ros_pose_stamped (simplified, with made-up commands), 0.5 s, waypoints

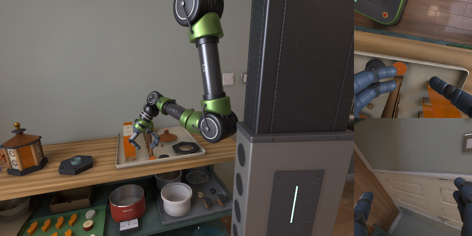R 476 -260 247, 84 -8 -53, 53 -5 84, 126, tips 0 -75 146, 12 74 147, -12 74 147. L 249 455 89, 1 1 -100, -33 95 0, 46, tips 0 32 129, 12 -31 131, -12 -31 131. Base. Camera -594 288 487, 96 1 -29, 0 -100 -3
right_pose: {position: {x: 0.4758, y: -0.2597, z: 0.2468}, orientation: {x: 0.650, y: 0.588, z: 0.325, w: 0.357}}
right_gripper: {position: 0.1261}
right_thumb: {thumb_x: 0.0000, thumb_y: -0.0749, thumb_z: 0.1456}
right_index: {index_x: 0.0115, index_y: 0.0737, index_z: 0.1467}
right_middle: {middle_x: -0.0115, middle_y: 0.0737, middle_z: 0.1467}
left_pose: {position: {x: 0.2492, y: 0.4551, z: 0.0887}, orientation: {x: -0.165, y: 0.986, z: 0.002, w: 0.005}}
left_gripper: {position: 0.0458}
left_thumb: {thumb_x: 0.0000, thumb_y: 0.0319, thumb_z: 0.1294}
left_index: {index_x: 0.0115, index_y: -0.0312, index_z: 0.1309}
left_middle: {middle_x: -0.0115, middle_y: -0.0308, middle_z: 0.1305}
base: {forward: 0.0000, left: 0.0000, turn_left: 0.000}

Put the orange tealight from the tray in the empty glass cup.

right_pose: {position: {x: 0.4766, y: -0.2586, z: 0.2466}, orientation: {x: 0.649, y: 0.588, z: 0.324, w: 0.357}}
right_index: {index_x: 0.0115, index_y: 0.0736, index_z: 0.1468}
right_middle: {middle_x: -0.0115, middle_y: 0.0736, middle_z: 0.1468}
left_pose: {position: {x: 0.2812, y: 0.4334, z: 0.0477}, orientation: {x: -0.172, y: 0.985, z: -0.001, w: -0.001}}
left_gripper: {position: 0.0456}
left_thumb: {thumb_x: 0.0000, thumb_y: 0.0317, thumb_z: 0.1297}
left_index: {index_x: 0.0115, index_y: -0.0314, index_z: 0.1309}
left_middle: {middle_x: -0.0115, middle_y: -0.0310, middle_z: 0.1305}
